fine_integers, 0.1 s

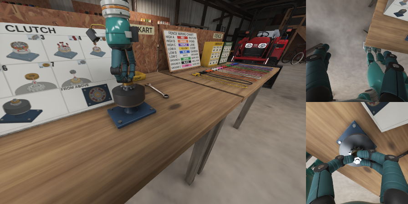R 437 -223 116, 0 0 -100, 63 -77 0, 8, tips 0 -14 129, 12 8 129, -12 14 131. L 444 355 427, 0 0 -100, 0 -100 0, 126, tips 0 75 145, 12 -74 147, -12 -74 147. Base. Head -46 30. Camera 171 -65 213, 60 -62 -50, -72 -70 0
43736,-22287,11566,29546,10553,-22,789,0,-1422,12937,1151,799,12890,-1151,1354,13102,44442,35527,42683,31375,5,43,12610,0,7514,14544,1151,-7408,14653,-1151,-7408,14653,0,0,0,-8007,5187

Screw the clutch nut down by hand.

43947,-22510,11466,31134,3220,19,0,0,-1111,12799,1151,755,12870,-1152,769,12787,44466,35554,42649,31372,5,40,12610,0,7514,14544,1152,-7408,14653,-1151,-7408,14653,5,17,1,-8002,5185
